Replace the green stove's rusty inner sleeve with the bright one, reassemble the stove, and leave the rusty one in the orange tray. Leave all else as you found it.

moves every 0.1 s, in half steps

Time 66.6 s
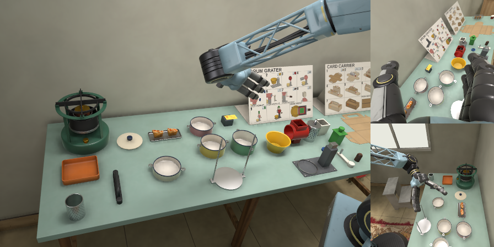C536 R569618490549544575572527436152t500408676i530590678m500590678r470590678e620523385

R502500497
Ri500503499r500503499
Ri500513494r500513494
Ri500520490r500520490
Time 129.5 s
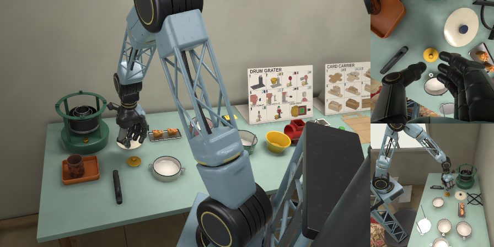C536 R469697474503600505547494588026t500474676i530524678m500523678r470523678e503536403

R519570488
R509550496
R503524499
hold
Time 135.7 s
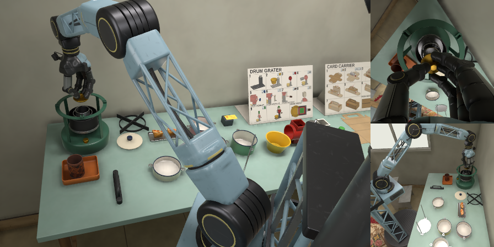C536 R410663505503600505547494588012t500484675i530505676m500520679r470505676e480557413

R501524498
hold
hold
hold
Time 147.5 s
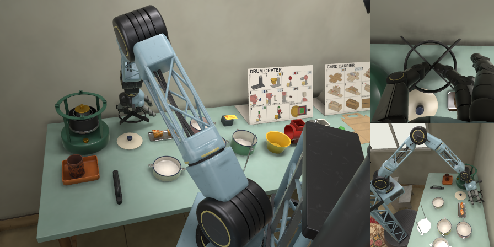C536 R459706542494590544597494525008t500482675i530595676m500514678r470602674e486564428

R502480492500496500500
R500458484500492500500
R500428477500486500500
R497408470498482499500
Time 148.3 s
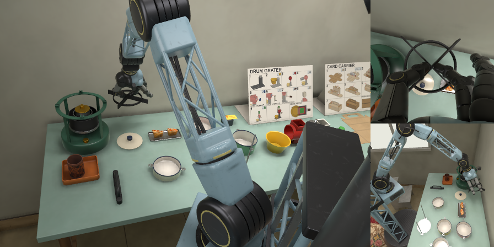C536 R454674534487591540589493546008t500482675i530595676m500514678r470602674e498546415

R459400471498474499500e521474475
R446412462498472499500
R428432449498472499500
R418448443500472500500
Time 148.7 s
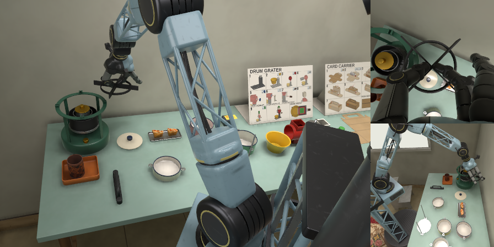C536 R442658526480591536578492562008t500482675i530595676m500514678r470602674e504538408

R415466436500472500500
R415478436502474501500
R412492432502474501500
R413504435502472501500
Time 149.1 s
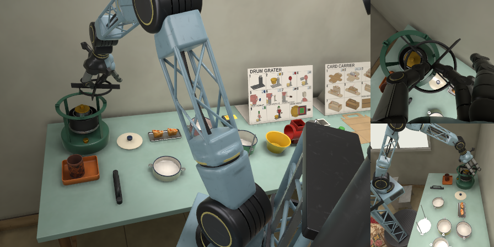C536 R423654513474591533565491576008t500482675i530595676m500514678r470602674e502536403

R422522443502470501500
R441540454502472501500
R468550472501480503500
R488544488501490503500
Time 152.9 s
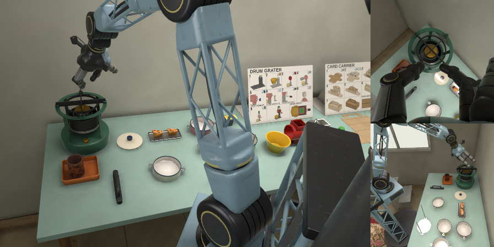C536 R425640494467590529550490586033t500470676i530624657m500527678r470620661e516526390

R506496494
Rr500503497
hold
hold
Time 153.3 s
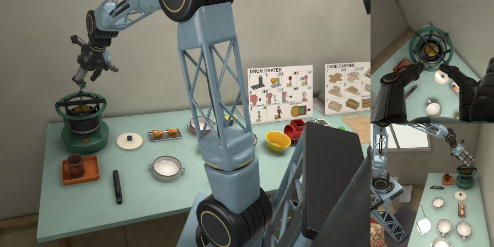C536 R425639493467590529550490586033t500470676i530625657m500527678r470623659e516526389

Rr500503497
hold
hold
hold
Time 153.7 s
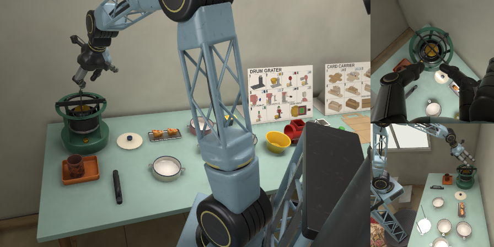C536 R425639493467590529550490586033t500470676i530625657m500527678r470622659e516526389

hold
hold
hold
hold
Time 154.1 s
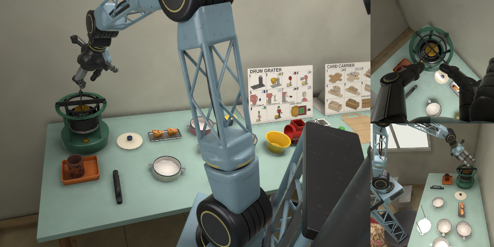C536 R425639493467590529550490586033t500470676i530625657m500527678r470622659e516526389

done
